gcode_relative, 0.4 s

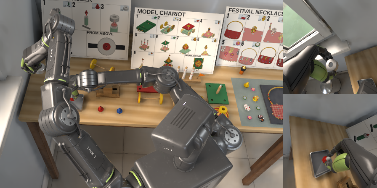R 549 188 66, 0 0 -100, 95 31 0, 2, tips 15 35 124, 16 58 126, 7 45 63, -10 43 56, -22 42 51. L 547 288 300, 0 -1 -100, -26 -97 1, 32, tips 14 -23 124, 23 -71 125, 7 -70 124, -10 -43 56, -22 -42 51. Base. Camera -202 369 1132, 48 -35 -81, -49 -87 9

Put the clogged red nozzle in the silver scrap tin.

T1 G91 G1 X-0.8 Y0.2 Z-2.5 A0.0 B0.0 C0.0 S0.4
T2 G91 G1 X0.0 Y0.0 Z0.0 A0.0 B0.0 C0.0 S16.9
T2 M100 (thumb) -0.4 -0.9 -1.0
